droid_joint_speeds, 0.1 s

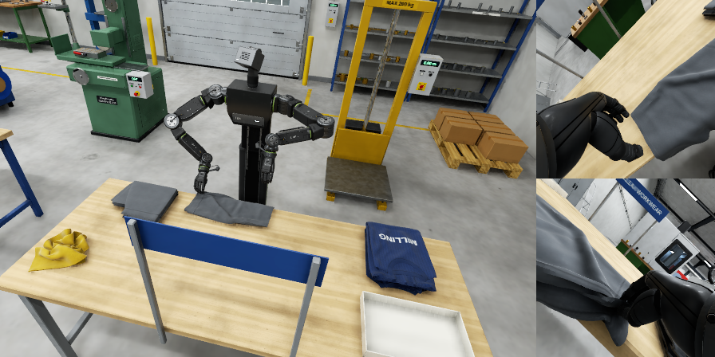R joints 50 51 -110 109 -34 -59 115, 453 -177 32, 41 5 -91, 90 13 42, 0, tips 13 37 102, 17 50 105, 3 49 104, -11 45 102, -23 47 92. L joints 89 56 -99 120 60 -72 70, 477 190 233, -21 0 -98, -98 0 21, 48, tips 12 -9 105, 18 -70 105, 3 -69 105, -11 -70 102, -23 -72 91. Torso joints 841. Base. Camera 1745 409 1155, -80 -13 -58, -21 98 7

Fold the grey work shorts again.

[-0.02, -0.01, 0.00, 0.00, -0.04, -0.06, -0.03, 1.00, 0.000, 0.000, 0.000, 0.000, 0.000, 0.000, 0.000, 0.000, 0.000, 0.000, 0.000, 0.000, 0.000, 0.000, 0.000, 0.00, 0.00, 0.00, 0.00, 0.00, 0.00, 0.00, 0.40, 0.000, 0.000, 0.000, 0.000, 0.000, 0.000, 0.000, 0.000, 0.000, 0.000, 0.000, 0.000, 0.000, 0.000, 0.000, 0.000, 0.000, 0.000, 0.00]
